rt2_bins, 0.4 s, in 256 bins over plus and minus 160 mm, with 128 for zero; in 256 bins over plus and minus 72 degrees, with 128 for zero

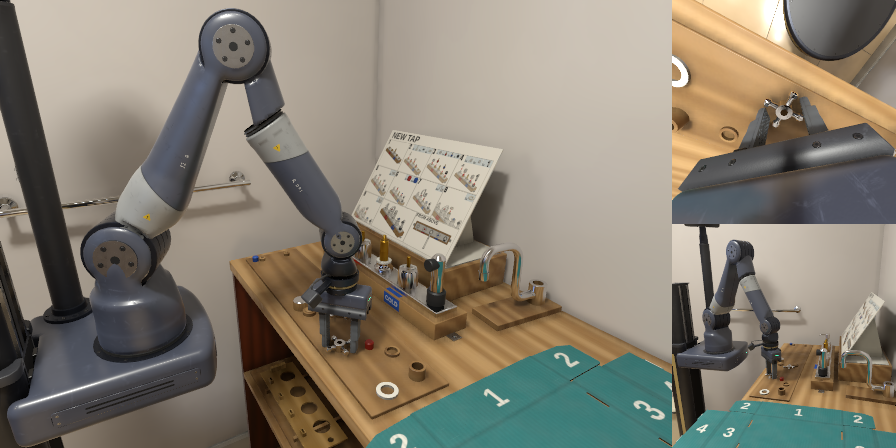R 388 -137 24, 0 0 -100, -67 74 0, 46. Base. Camera 51 -730 510, 46 82 -34, 87 -49 -1

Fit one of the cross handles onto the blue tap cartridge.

0 128 128 128 128 128 128 240 128 128 128
